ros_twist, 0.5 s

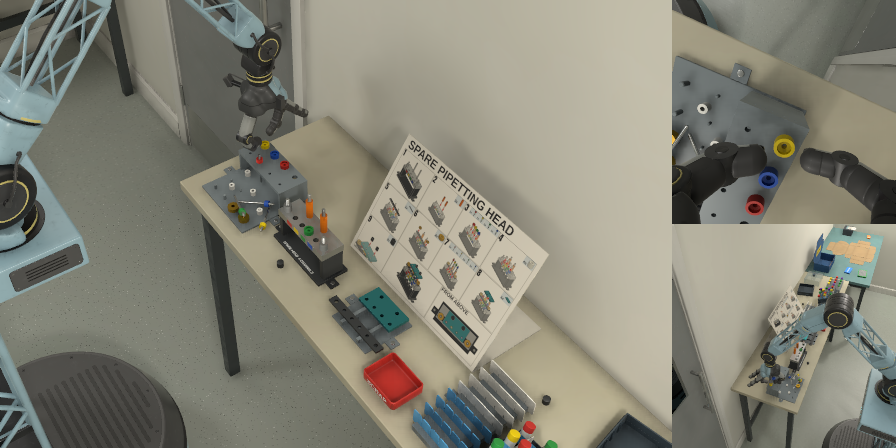R 698 90 93, 0 0 -100, 93 36 -1, 28, tips 0 -27 158, 30 124 157, 0 24 160, -30 123 158. Base. Camera -86 -1351 1509, 39 57 -72, 82 -57 0

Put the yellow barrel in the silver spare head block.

twist: {linear: {x: 0.001, y: -0.001, z: -0.006}, angular: {x: 0.00, y: 0.00, z: 0.00}}
gripper: {position: 0.028}
thumb: {thumb_x: 0.000, thumb_y: 0.000, thumb_z: 0.000}
index: {index_x: 0.000, index_y: 0.000, index_z: 0.000}
middle: {middle_x: 0.000, middle_y: 0.000, middle_z: 0.000}
ring: {ring_x: 0.000, ring_y: 0.000, ring_z: 0.000}
cmd_vel: {linear: {x: 0.000, y: 0.000}, angular: {z: 0.000}}
